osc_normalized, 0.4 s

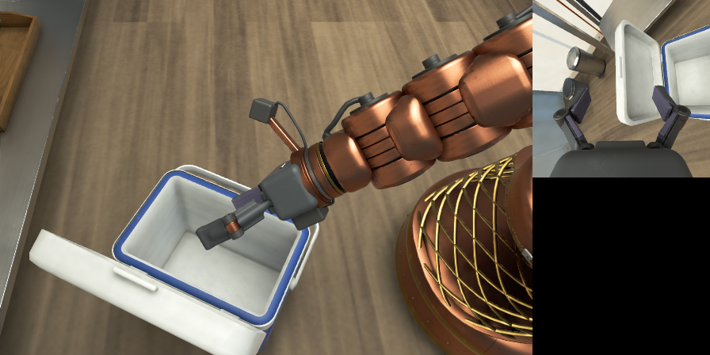R 744 125 649, 79 6 -61, -39 -71 -58, 96. Camera 732 374 1112, -9 -56 -82, -100 8 5

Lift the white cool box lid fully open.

[-0.011, 0.001, 0.006, 0.000, 0.000, 0.000, -1.00]
